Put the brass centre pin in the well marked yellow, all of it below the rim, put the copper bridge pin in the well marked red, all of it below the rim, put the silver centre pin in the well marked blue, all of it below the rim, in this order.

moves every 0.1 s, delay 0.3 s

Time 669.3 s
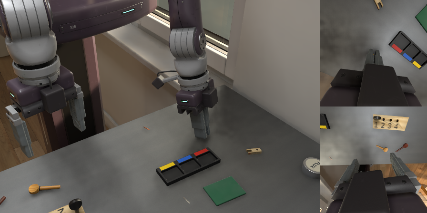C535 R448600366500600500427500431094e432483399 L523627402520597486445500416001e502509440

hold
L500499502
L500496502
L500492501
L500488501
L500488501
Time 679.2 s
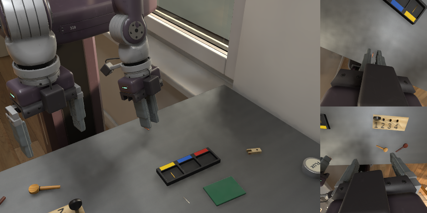C535 R448600366500600500427500431094e432483399 L491623407519597484438500422007e480504445

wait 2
L499504501500502500500
L499509500500504500500
L499510500
L500508500
L500506501
L500505501
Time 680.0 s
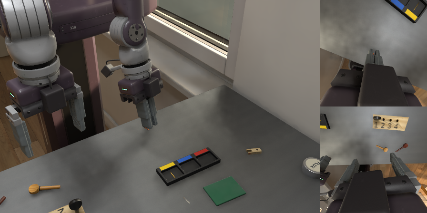C535 R448600366500600500427500431094e432483399 L491625407519597484436500423007e480506445

hold
hold
L500503501
hold
hold
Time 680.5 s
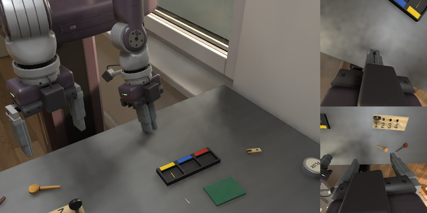C535 R448600366500600500427500431094e432483399 L491627407519597484435500424007e480508444

hold
L500502501500500500497
hold
hold
hold
hold
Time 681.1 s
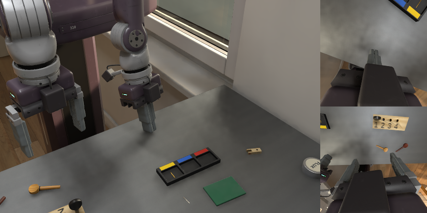C535 R448600366500600500427500431094e432483399 L491627407519597484435500424001e480508444

hold
L500500501
L500497501
L500492501
L500488501
L500488501
L500490501
L500494501
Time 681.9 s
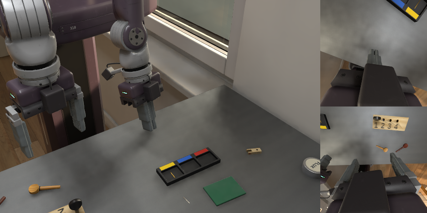C535 R448600366500600500427500431094e432483399 L491625407519597484435500424001e480507445

hold
hold
L503496499
L507493496499499499500
L512493491499498498500
L516494488498497498500
